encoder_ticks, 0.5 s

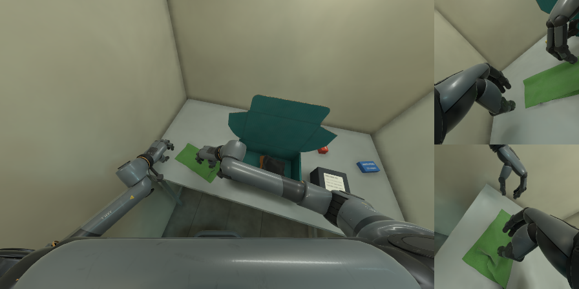R joints 24 34 -61 111 28 -47 12, 454 55 60, 6 10 -99, 50 86 12, 35, tips 17 21 123, 26 72 124, 6 73 125, -13 40 67. L joints -16 48 -27 117 -11 -23 48, 498 235 86, 40 -9 -91, -87 26 -41, 29, tips 17 -24 123, 26 -70 125, 6 -70 125, -15 -70 121. Torso joints 754. Base. Head 0 54. Camera 122 0 679, 58 0 -81, 0 -100 0
2321,2430,1352,3310,2372,1508,2182,35,17,21,123,26,72,124,6,73,125,-13,40,67,1862,2595,1746,3375,1925,1785,2599,29,17,-24,123,26,-70,125,6,-70,125,-15,-70,121,754,0,0,2048,2049,2666

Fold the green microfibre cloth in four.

2411,2314,1351,3192,2373,1434,2230,36,17,21,123,26,73,124,6,73,124,-13,40,67,1828,2770,1785,3476,2056,1754,2638,29,17,-24,124,26,-70,125,6,-70,125,-15,-70,121,754,0,0,2048,2049,2666
